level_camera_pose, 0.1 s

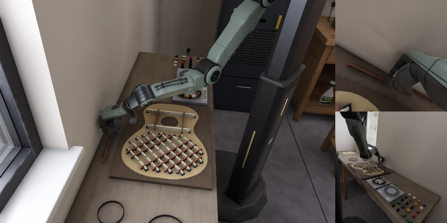R -211 820 883, -12 99 1, -97 -12 19, 0, tips 19 42 148, 21 71 150, 8 52 90, -13 48 80. Base. Camera 865, 3 61 79, 100 -5 0
R447705471488599501403488519000t500500500i500500500m500500500r500500500 B500500500

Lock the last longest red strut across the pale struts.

R447708471488599501403488519001t500499500i500499500
